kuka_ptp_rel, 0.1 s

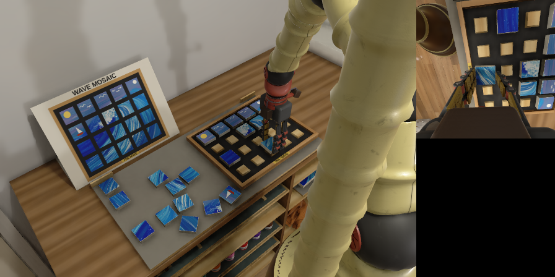R joints 11 26 36 89 0 29 -116, 576 -101 83, -1 0 -100, 96 27 -1, 50. Torso joints 263. Base. Camera -159 341 940, 68 -20 -70, -33 -94 -5

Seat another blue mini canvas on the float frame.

PTP_REL {A1 0.11, A2 0.24, A3 -0.02, A4 -0.20, A5 -0.10, A6 0.04, A7 -0.43}
GRIP(45.7)
